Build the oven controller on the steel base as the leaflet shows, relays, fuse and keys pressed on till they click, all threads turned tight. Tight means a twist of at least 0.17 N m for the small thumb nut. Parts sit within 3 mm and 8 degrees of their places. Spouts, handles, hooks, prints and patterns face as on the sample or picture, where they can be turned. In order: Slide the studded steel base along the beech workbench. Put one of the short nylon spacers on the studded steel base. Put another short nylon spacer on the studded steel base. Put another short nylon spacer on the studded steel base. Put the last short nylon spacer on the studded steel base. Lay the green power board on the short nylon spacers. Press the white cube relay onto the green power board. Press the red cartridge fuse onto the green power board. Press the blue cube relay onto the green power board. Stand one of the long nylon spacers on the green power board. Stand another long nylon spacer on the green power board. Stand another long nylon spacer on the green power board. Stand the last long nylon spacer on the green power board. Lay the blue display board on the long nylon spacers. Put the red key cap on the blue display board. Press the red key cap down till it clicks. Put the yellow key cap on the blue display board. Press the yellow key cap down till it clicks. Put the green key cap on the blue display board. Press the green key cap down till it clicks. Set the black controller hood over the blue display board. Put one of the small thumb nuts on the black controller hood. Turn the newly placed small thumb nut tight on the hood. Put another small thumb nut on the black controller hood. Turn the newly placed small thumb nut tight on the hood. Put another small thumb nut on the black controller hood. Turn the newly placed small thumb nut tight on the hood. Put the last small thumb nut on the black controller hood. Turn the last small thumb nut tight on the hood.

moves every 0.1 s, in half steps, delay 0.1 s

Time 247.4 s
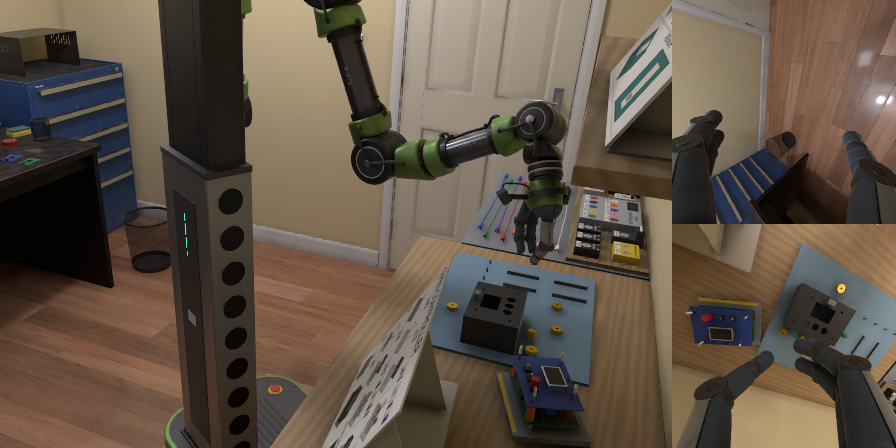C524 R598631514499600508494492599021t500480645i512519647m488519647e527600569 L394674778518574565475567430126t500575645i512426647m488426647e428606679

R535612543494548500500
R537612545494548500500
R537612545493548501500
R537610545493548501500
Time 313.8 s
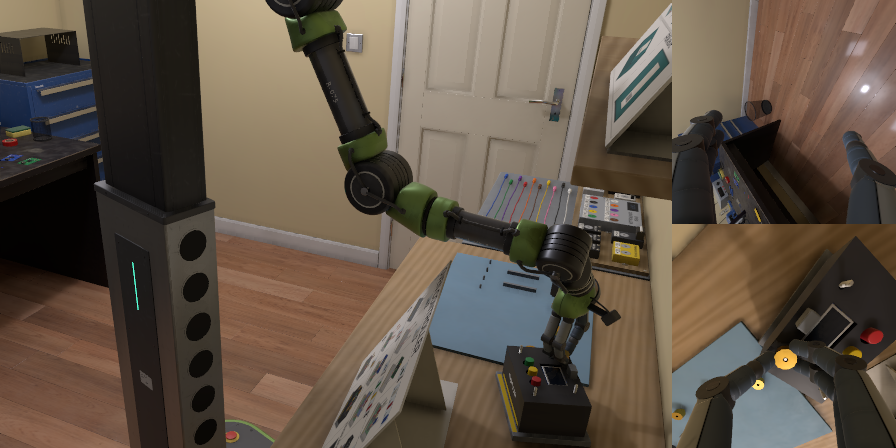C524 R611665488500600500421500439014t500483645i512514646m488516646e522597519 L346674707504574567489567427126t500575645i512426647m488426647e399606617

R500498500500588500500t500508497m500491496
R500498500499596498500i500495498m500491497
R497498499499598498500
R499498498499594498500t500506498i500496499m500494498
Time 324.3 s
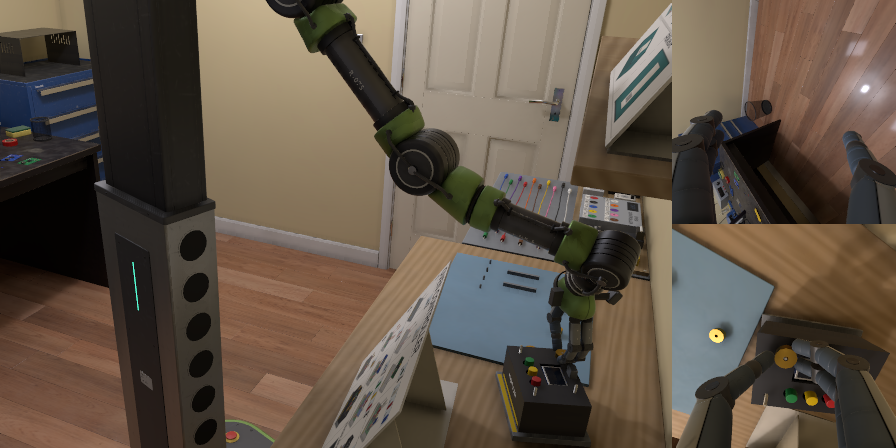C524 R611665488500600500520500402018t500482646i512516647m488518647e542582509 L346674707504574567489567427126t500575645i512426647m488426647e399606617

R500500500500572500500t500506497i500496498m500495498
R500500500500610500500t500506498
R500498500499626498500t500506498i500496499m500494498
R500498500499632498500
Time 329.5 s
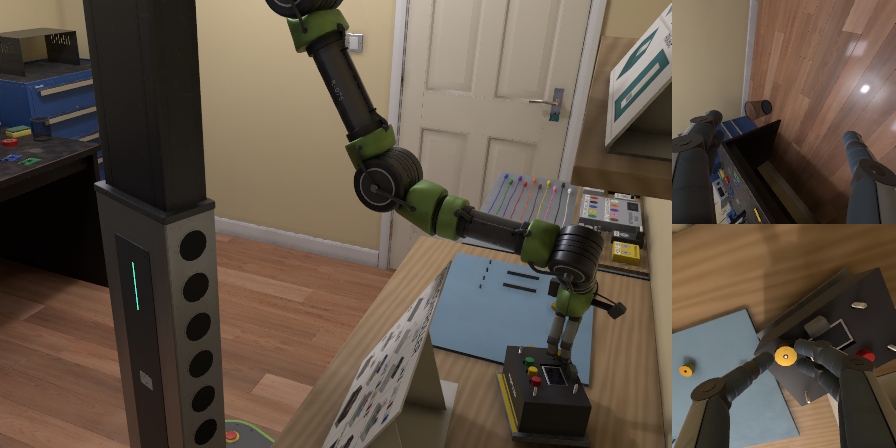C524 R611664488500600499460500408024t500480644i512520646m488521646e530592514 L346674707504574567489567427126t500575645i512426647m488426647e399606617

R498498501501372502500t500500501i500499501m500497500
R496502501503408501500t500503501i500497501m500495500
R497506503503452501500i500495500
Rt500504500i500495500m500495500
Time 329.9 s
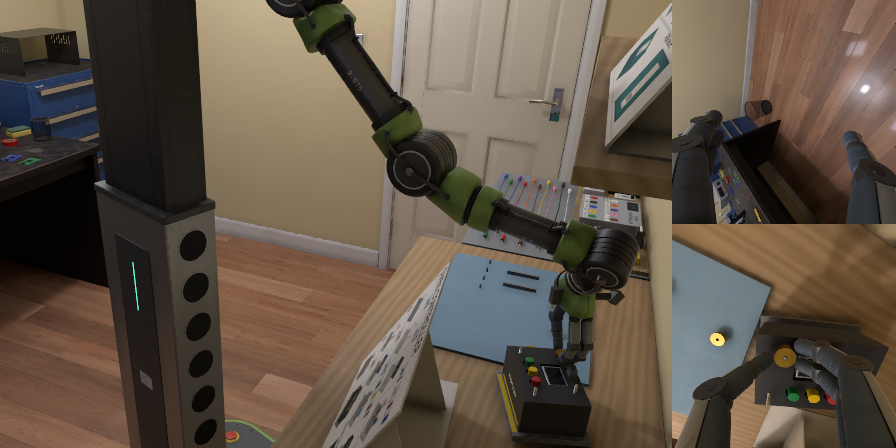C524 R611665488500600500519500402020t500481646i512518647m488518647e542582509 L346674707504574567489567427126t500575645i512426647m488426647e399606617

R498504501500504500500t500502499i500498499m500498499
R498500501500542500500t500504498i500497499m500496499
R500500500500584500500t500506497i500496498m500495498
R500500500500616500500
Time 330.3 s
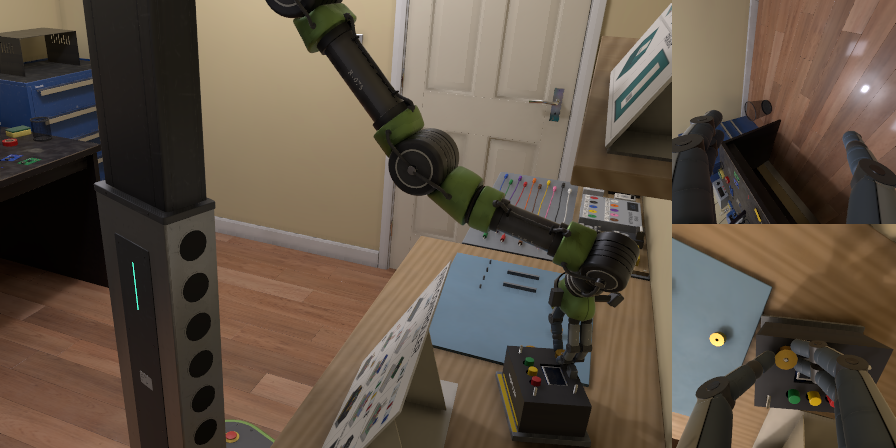C524 R611666488500600500499500400016t500483645i512516646m488517646e539585510 L346674707504574567489567427126t500575645i512426647m488426647e399606617

R500498500499628498500t500507498i500495499m500493498
R499498498499632498500t500508498i500495499m500492498
R499498498499634498500t500508497i500494498m500491497
R499498498500632500500
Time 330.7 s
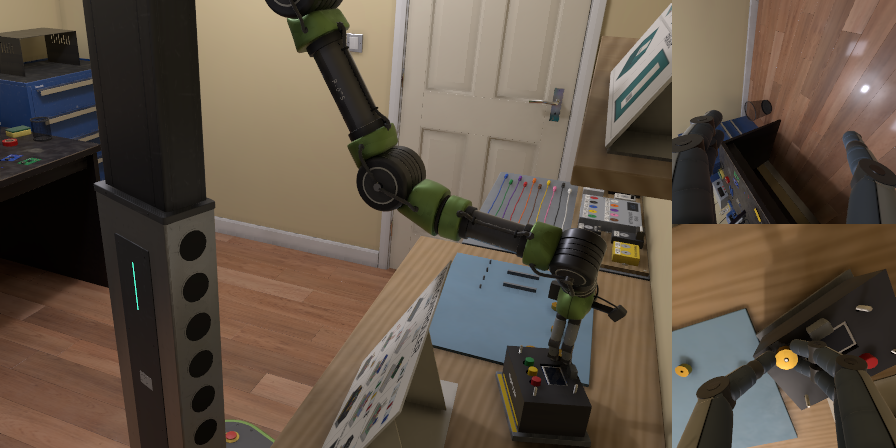C524 R612666488499600500429499429015t500484645i512515646m488516646e525595517 L345674707504574567489567427126t500575645i512426647m488426647e399606617

R499498498499632498500t500509497i500493498
R500498500499628498500
R498498501499624498500t500508497i500494498
R500494500499592498500t500503499i500497499m500497499
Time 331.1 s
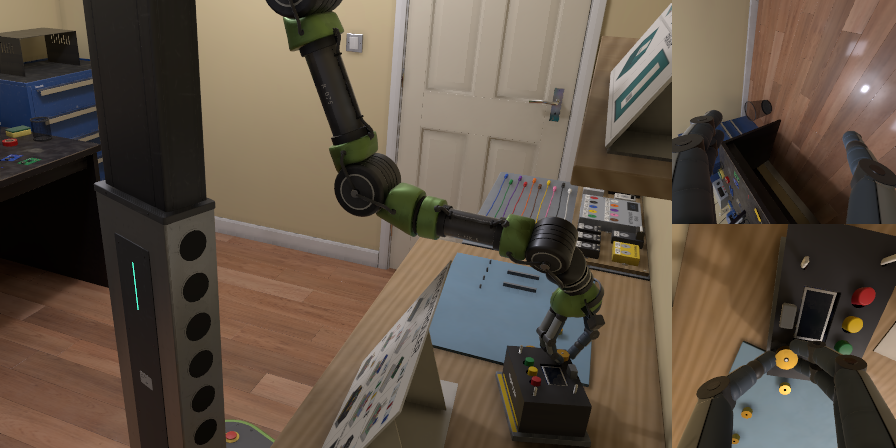C524 R612666487499600501400499499014t500484645i512515646m488516646e517600524 L346674707504574567489567427126t500575645i512426647m488426647e399606617

R498488501t500499500i500500499m500501500
R499488503497486499500t500498500i500502500m500502500
R499490503498432501500t500497500i500502500m500503500
R498496501500392500500t500497500i500502500m500503500
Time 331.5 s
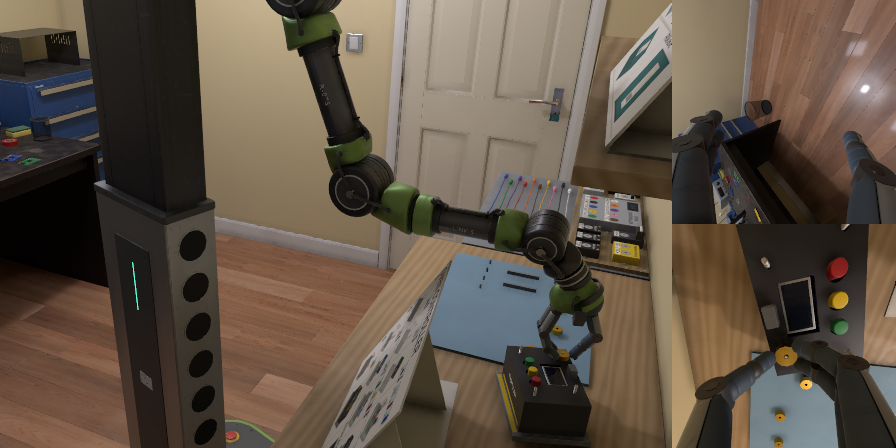C524 R612664488500600500400500505019t500482645i512518646m488518646e516601525 L346674707504574567489567427126t500575645i512426647m488426647e399606617

R498498501500374500500
R499498498502368499500i500502500m500502500
R500498500502368499500t500498500i500503500
R499498498502368499500i500502500
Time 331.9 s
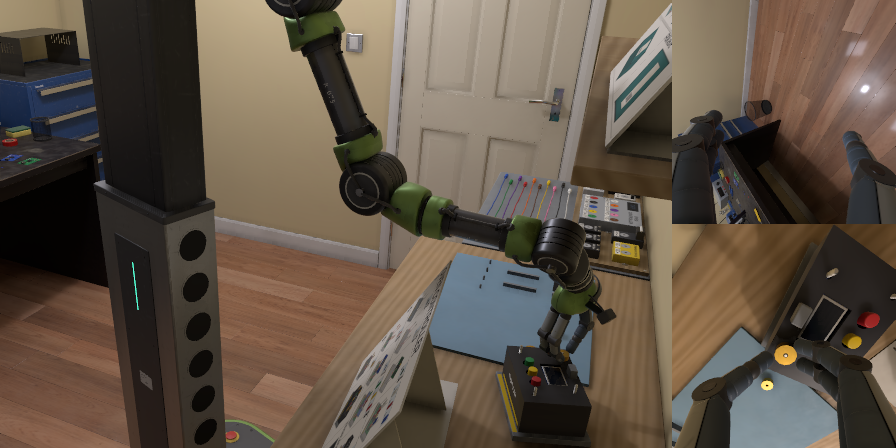C524 R611664488500600500424499435024t500479645i512520646m488521647e524596518 L345674707504574567489567427126t500575645i512426647m488426647e399606617

R498498501502368499500m500501500
R497496499500368500500t500499501i500501500
R496496501500368500500i500499500m500499500
R496500501502396499500t500504500i500495500m500495500
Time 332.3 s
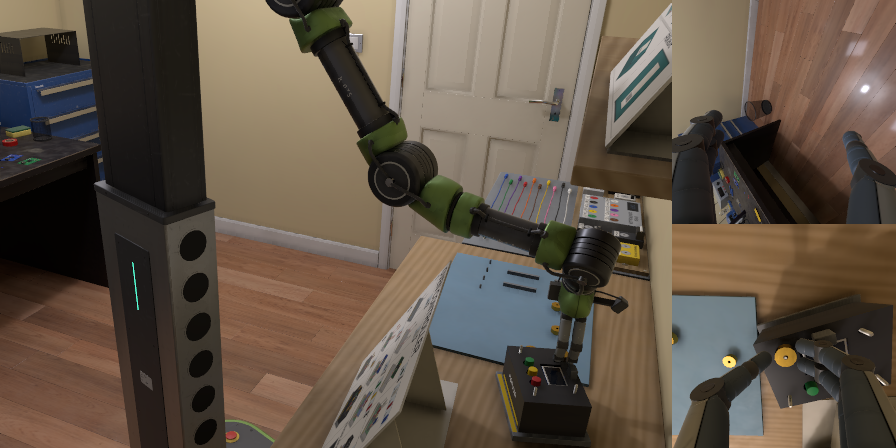C524 R611664488500600499493499400027t500478645i512521646m488522647e537587511 L346674707504574567489567427126t500575645i512426647m488426647e399606617

R497506503503438501500t500505500
R496508501t500505500i500495500m500495500
R498504501500496500500t500501500i500499500m500499500
R498502501500530500500t500503499i500498499m500497499
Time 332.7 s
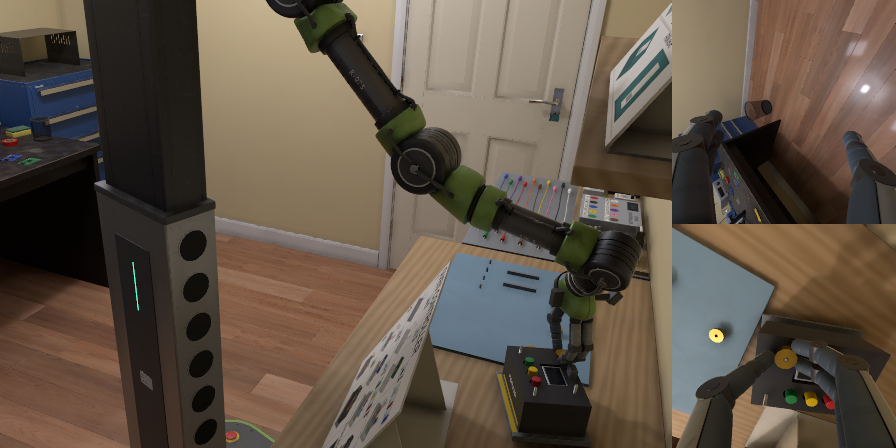C524 R611665488500600500520500402018t500482646i512516647m488518647e542582509 L346674707504574567489567427126t500575645i512426647m488426647e399606617

R498502501500572500500t500506497i500496498m500495498
R498502501500610500500t500505498
R500498500500626500500t500505498m500494498
R500498500499632498500t500506498i500497499m500493498
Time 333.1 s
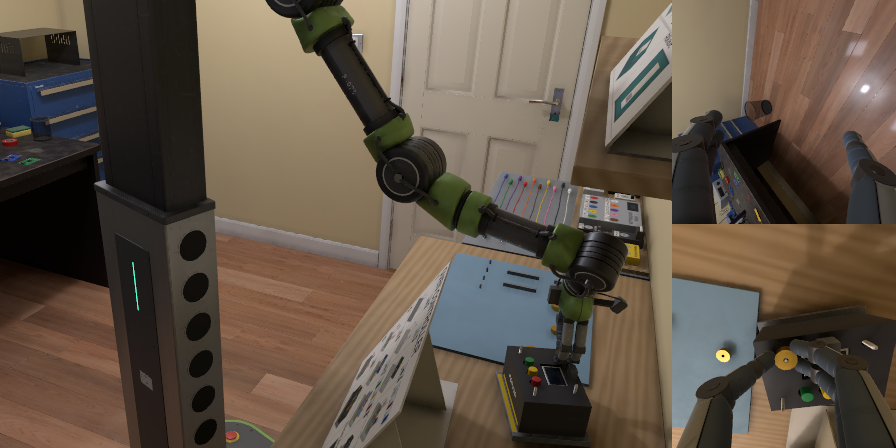C524 R612666488499600500468500405016t500483644i512515645m488518646e533590513 L346674707504574567489567427126t500575645i512426647m488426647e399606617

R499498498499634498500i500496499
R499498498499634498500t500507497m500492497
R499498498499634498500t500508497i500494498m500491497
R500498500499630498500
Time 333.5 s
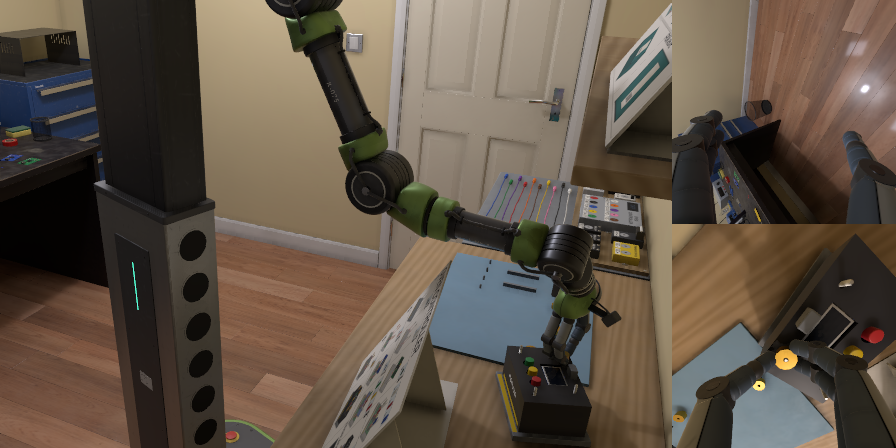C524 R612666488499600500410499456015t500484644i512514645m488517646e521598520 L345674707504574567489567427126t500575645i512426647m488426647e399606617

R500498500499626498500
R500494500499604496500t500504499i500497499m500496499
R500490500499564496500t500501500i500499500m500499500
R499486503499508498500t500499500i500501500m500502500
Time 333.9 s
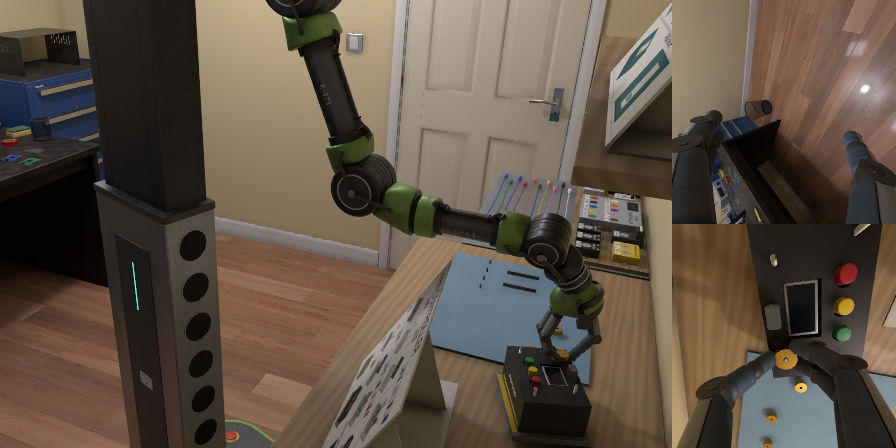C524 R612666487500600501402500518016t500483645i512515646m488517646e516601525 L346674707504574567489567427126t500575645i512426647m488426647e399606617

R499488503500448500500t500497500i500503500m500503500
R498492501498404501500i500503500m500503500
R498496501499380498500
R500498500499370498500t500499500
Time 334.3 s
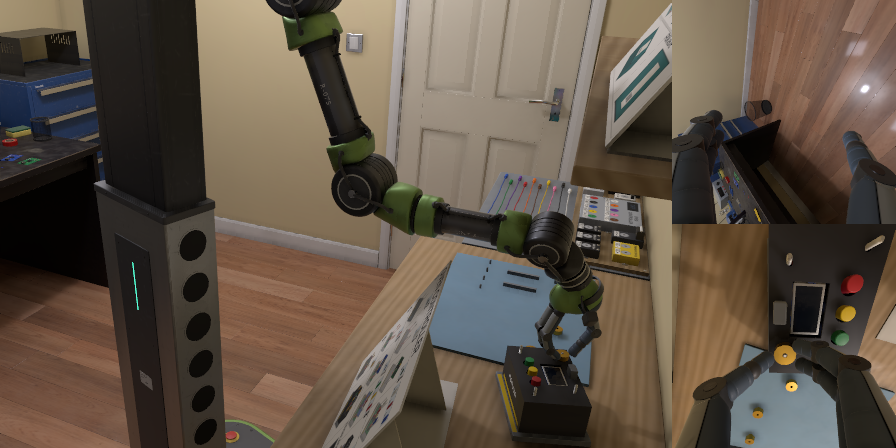C524 R611664488499600500403499475022t500480645i512518646m488520647e518599523 L345674707504574567489567427126t500575645i512426647m488426647e399606617

R500498500501368497500i500501500m500501500
R501498497502368499500i500501500
R499498498502368499500t500499500i500502500m500501500
R497496499502368499500t500498500m500501500
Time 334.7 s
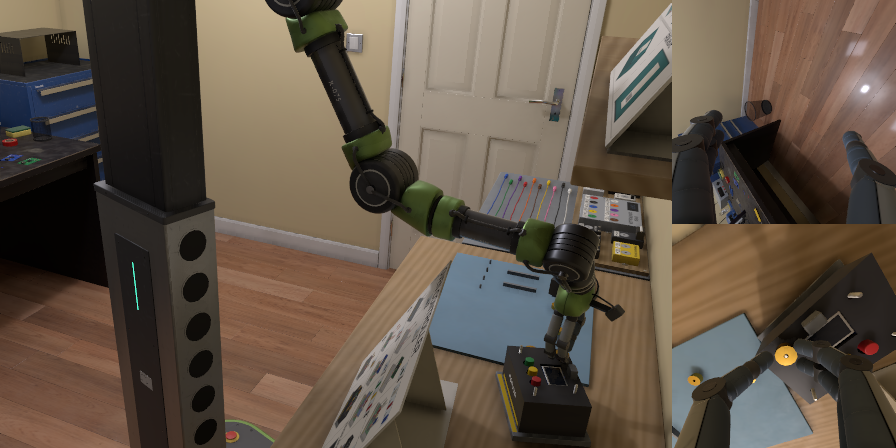C524 R611664488500600500450500414023t500480645i512520646m488521647e529593515 L345674707504574567489567427126t500575645i512426647m488426647e399606617

R496496501502368499500i500502500
R496498501502384499500t500503501i500496501m500495500
R497504503500426500500t500503501
R497508503500466500500t500504500m500495500
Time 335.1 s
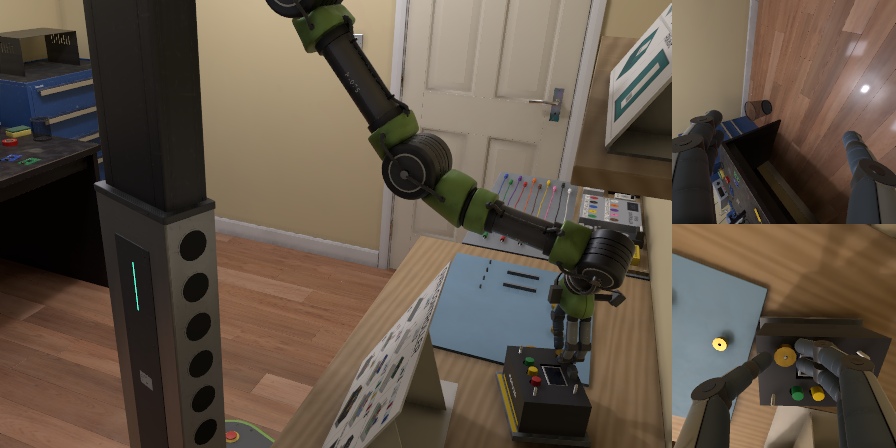C524 R611665488501600500516500401021t500480645i512518647m488518647e541583510 L346674707504574567489567427126t500575645i512426647m488426647e399606617

Rt500501500m500499500
R498502501500516500500t500504499i500497499m500497499
R499502498500558500500t500507498i500494498m500494498
R499502498500600500500t500509496i500493497m500492497
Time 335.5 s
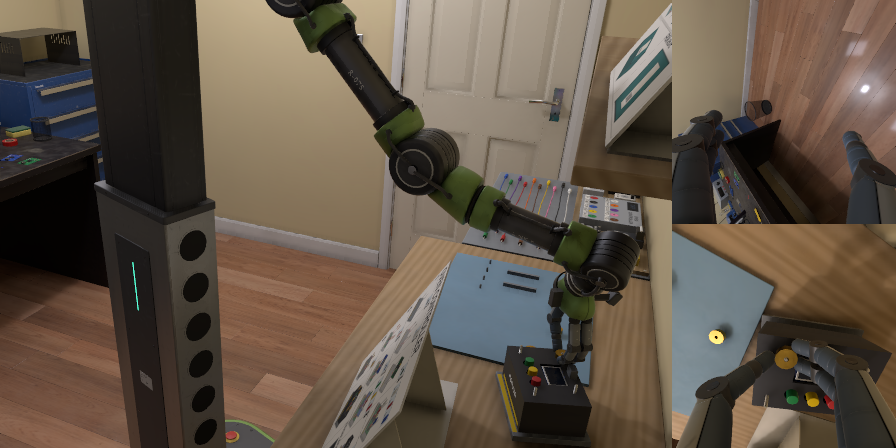C524 R611666488500600500509500400017t500483645i512516647m488517647e540584510 L346674707504574567489567427126t500575645i512426647m488426647e399606617

R500500500500624500500t500509496i500493497m500491497
R498498501500632500500i500495498
R498498501502634499500
R498498501501634497500
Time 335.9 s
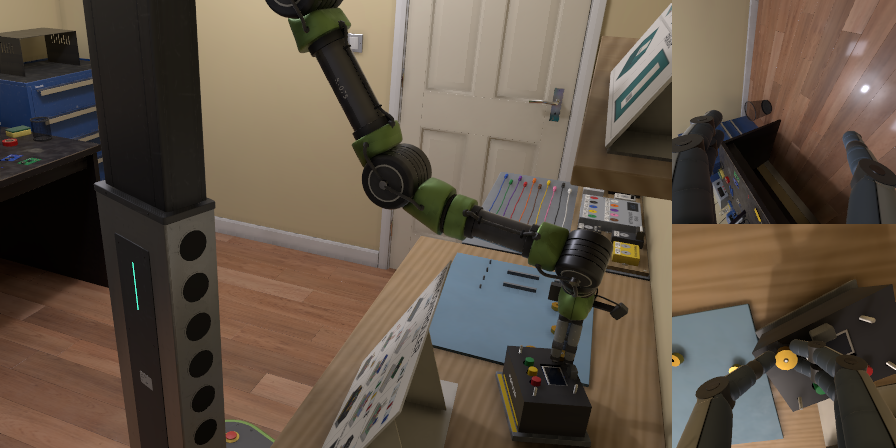C524 R612666488499600499439499421015t500483644i512515646m488517646e528594516 L346674707504574567489567427126t500575645i512426647m488426647e399606617

R498498501501634497500
R498498501499632498500
R498498501499630498500
R500498500499616498500
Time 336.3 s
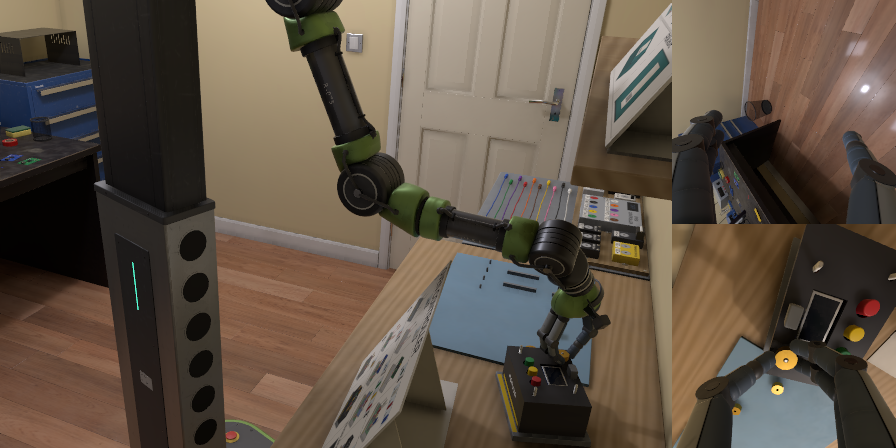C524 R612666487499600500401499487016t500483644i512515646m488517646e518599523 L346674707504574567489567427126t500575645i512426647m488426647e399606617

R501498502499578496500
R501498502499540496500
hold
hold
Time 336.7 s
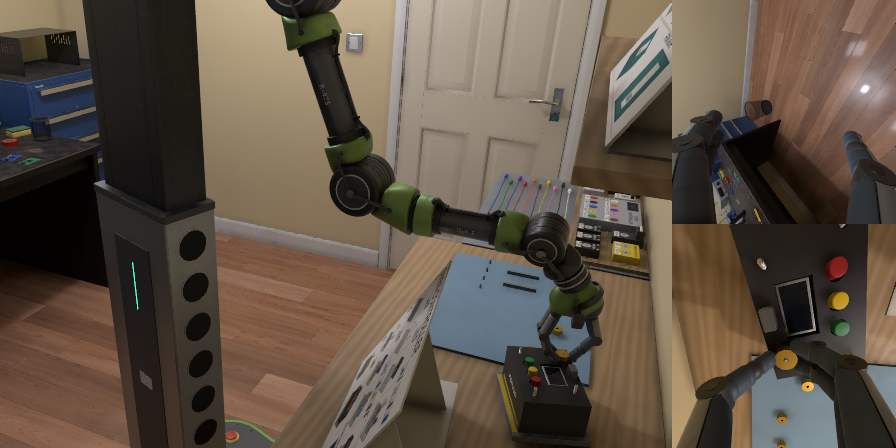C524 R611666487500600500402500521016t500483644i512515646m488517646e516601526 L345674707504574567489567427126t500575645i512426647m488426647e399606617

hold
R501492502t500506498i500496499m500494498
R501488502500492500500t500502500i500499500m500498500
R499488503500456500500t500499500i500501500m500501500
R499488503500416500500t500498500i500502500m500502500
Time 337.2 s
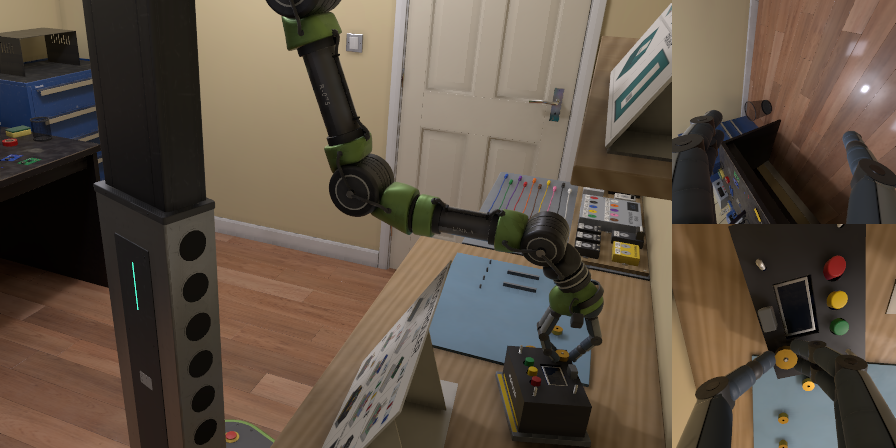C524 R611665487500600500402500519017t500482645i512516647m488518647e516601525 L346674707504574567489567427126t500575645i512426647m488426647e399606617

R499492503499388498500t500497499i500503499m500504499
R501494502501378497500m500503500
R500496500501376497500t500499500
R499498498502374499500t500499500i500502500m500501500
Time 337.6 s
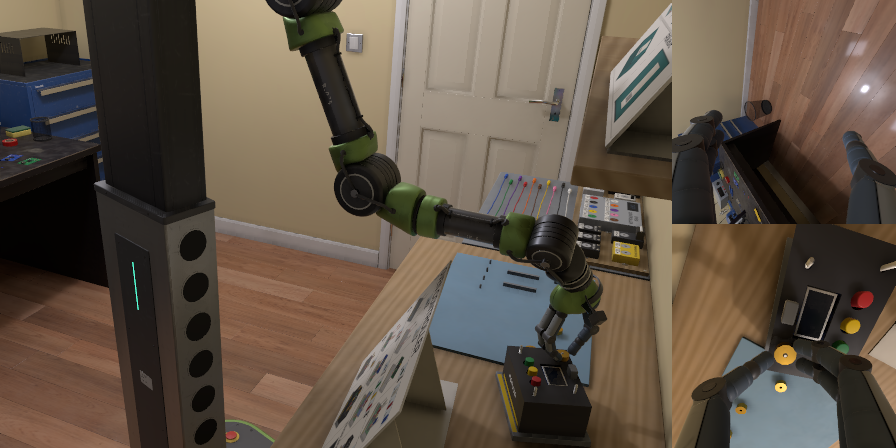C524 R611664488499600500410499457023t500479644i512519646m488521646e521598520 L345674707504574567489567427126t500575645i512426647m488426647e399606617

R499500498500374500500t500498501i500502501m500501500
R499498498500374500500i500502501
R498498501502374499500
R496498501502382499500t500503500i500496500m500496500
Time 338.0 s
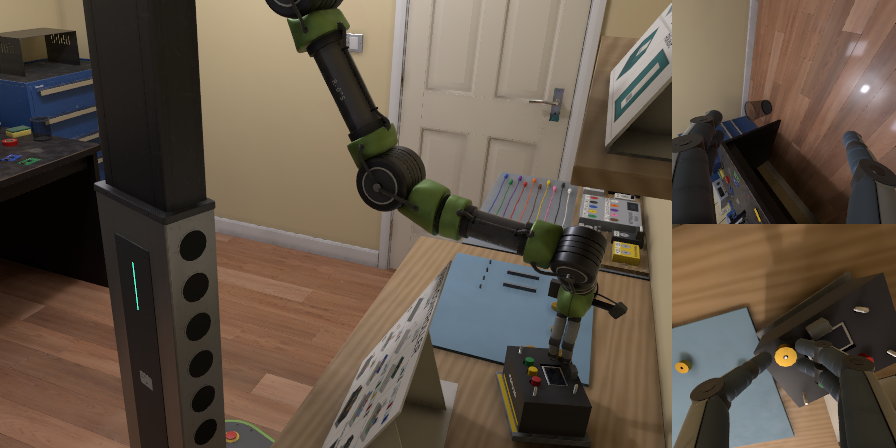C524 R611664488500600499464499407026t500478645i512521647m488521646e533590513 L346674707504574567489567427126t500575645i512426647m488426647e399606617

R496502501502418499500t500504500i500495500
R496506501500458500500i500495500m500496500
R496508501t500504500i500496500m500495500
R498504501501506502500t500501500i500499500m500499500
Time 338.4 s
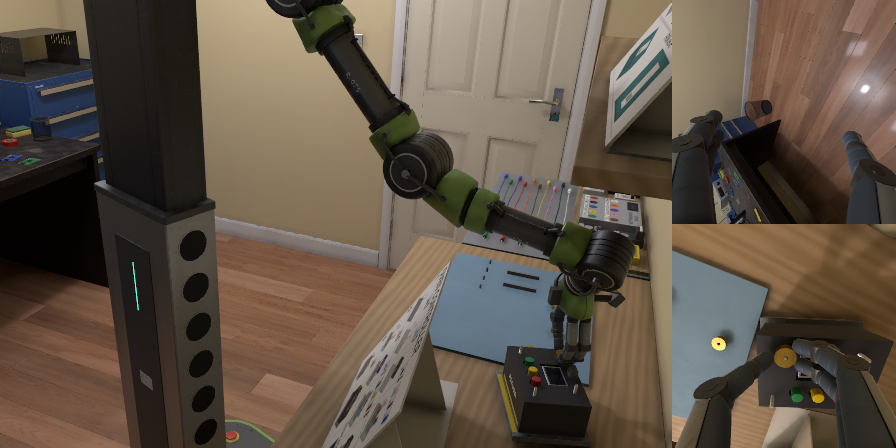C524 R611665488501600500509500400019t500481645i512517647m488518646e540584510 L346674707504574567489567427126t500575645i512426647m488426647e399606617

R498500501500544500500t500505498i500496498m500496498
R500500500500584500500t500508496i500493497m500494497
R500500500500612500500t500509496m500493497
R500498500500622500500m500493498
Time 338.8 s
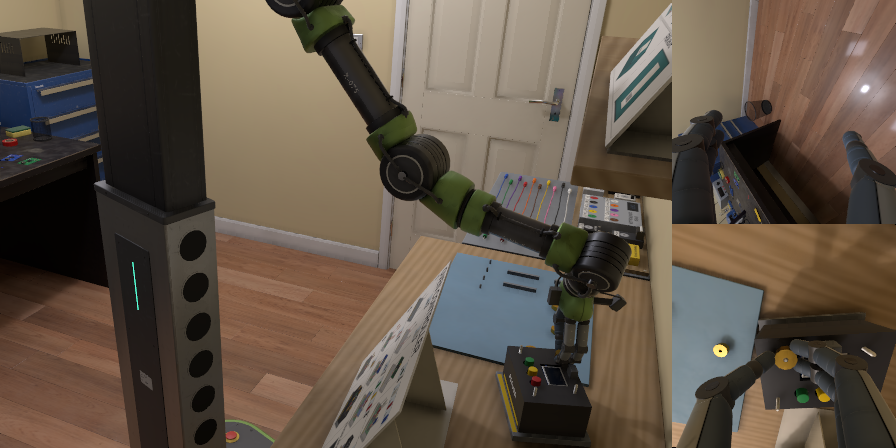C524 R611666488500600500480500402015t500483644i512515646m488516646e533590512 L346674707504574567489567427126t500575645i512426647m488426647e399606617

R499498498500624500500t500508498i500494498
R499498498499626498500m500492498
R499498498499626498500
R497498499499626498500
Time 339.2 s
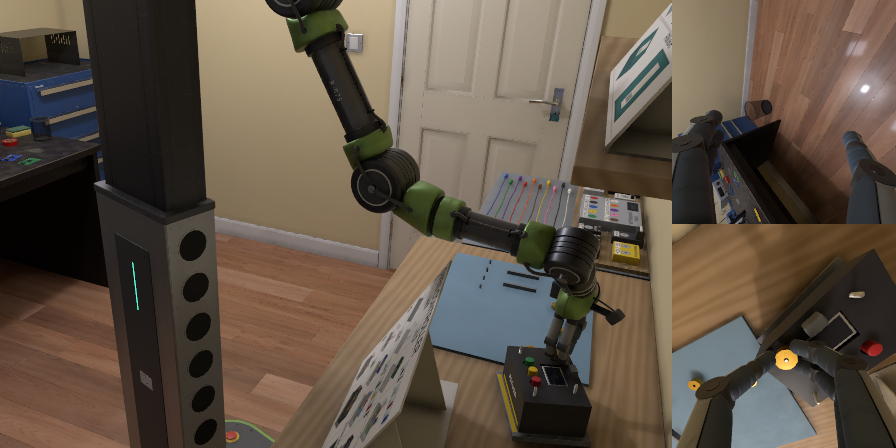C524 R612666488499600500419499442015t500484644i512515646m488516646e522597520 L345674707504574567489567427126t500575645i512426647m488426647e399606617

R498498501499626498500
R500498500499618498500t500506498i500495499m500494498
R500492500499582498500t500502499i500498499m500498499
R500488500499534498500t500499500i500501500m500501500
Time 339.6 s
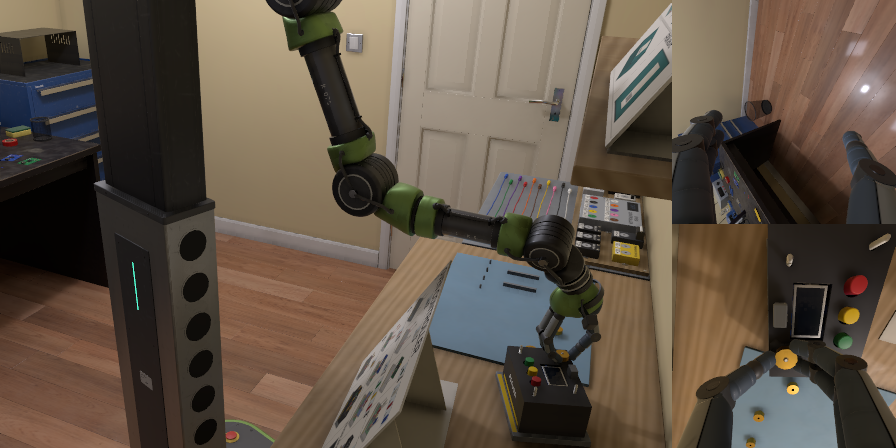C524 R612666487499600500401499511015t500483645i512515646m488516646e516600525 L346674707504574567489567427126t500575645i512426647m488426647e399606617

R499488503499470498500t500498500i500502500m500502500
R499492503500420500500t500497500i500503500m500503500
R498496501500388500500t500497500i500502499
R498498501500376500500m500502500
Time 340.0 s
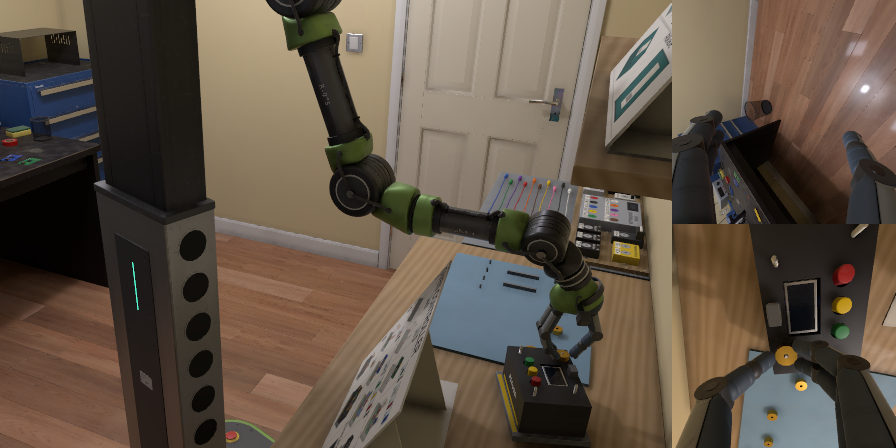C524 R612664488500600500400500492021t500481645i512518646m488519646e518600523 L345674707504574567489567427126t500575645i512426647m488426647e399606617

R500498500502374499500t500498500i500502500m500502500
R500498500502374499500t500498501i500503501
R497498499502374499500
R497498499502374499500m500501500
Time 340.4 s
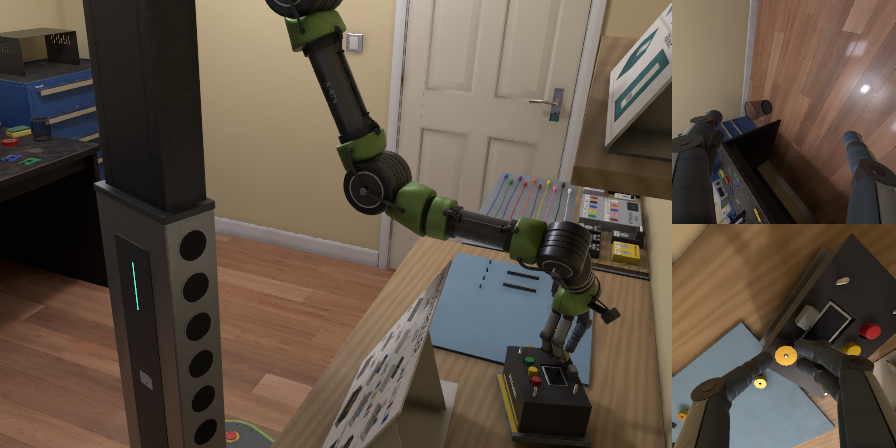C524 R612664488500600500432500426026t500478645i512520646m488521646e527594516 L345674707504574567489567427126t500575645i512426647m488426647e399606617

R497498499502374499500t500499500
R498498501502382499500t500504500i500496500m500496500
R497502503500418500500t500505500i500495500
R497506503t500505500i500495500m500495500
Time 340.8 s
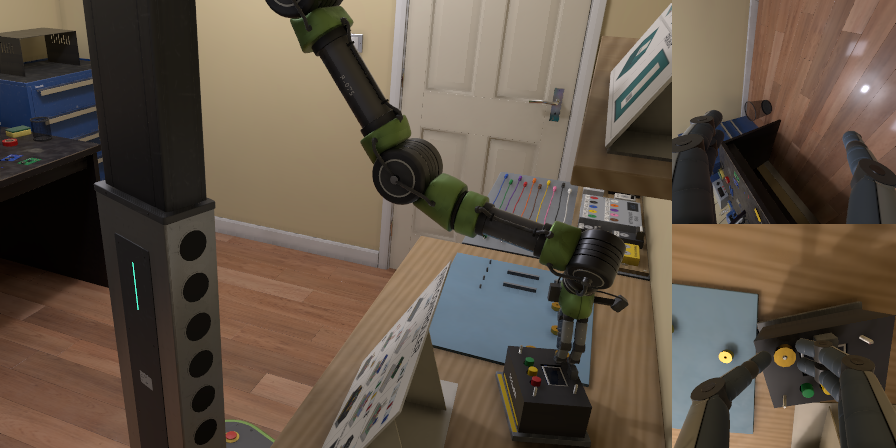C524 R611665488500600500499500400024t500479646i512520647m488520646e539585510 L346674707504574567489567427126t500575645i512426647m488426647e399606617

R496508501t500504500i500496500m500495500
R498504501500506500500t500502499i500499499m500498499
R498500501500542500500t500505498i500497499m500496499
R500500500500582500500t500504498i500498499m500497499
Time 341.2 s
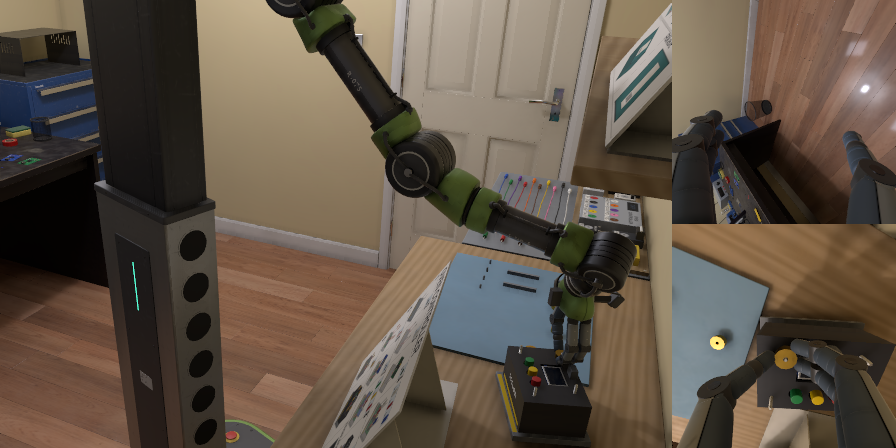C524 R611666488500600500507500400017t500483645i512516646m488518647e539585510 L346674707504574567489567427126t500575645i512426647m488426647e399606617

R499500498500612500500t500505498i500497499m500496498
R499498498500624500500t500505498i500497499m500495498
R499498498499626498500t500506498i500496499m500494498
R499498498499626498500t500507497
